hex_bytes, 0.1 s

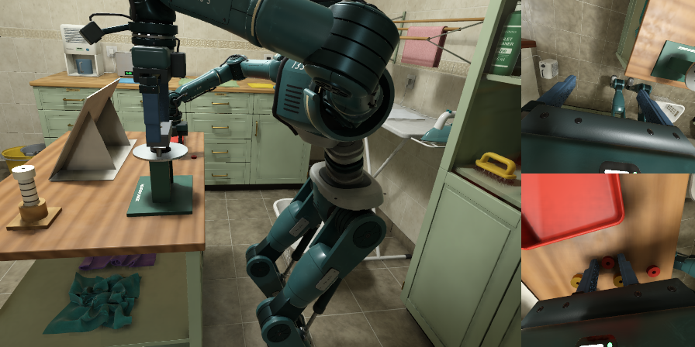R -316 456 1211, 1 100 0, 98 -1 18, 35. L -160 148 523, -1 100 0, -15 0 99, 110. Base. Camera 469, 2 40 92, 100 -6 0

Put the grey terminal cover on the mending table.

7F480279A8008008005DC800800800800800800000800800800
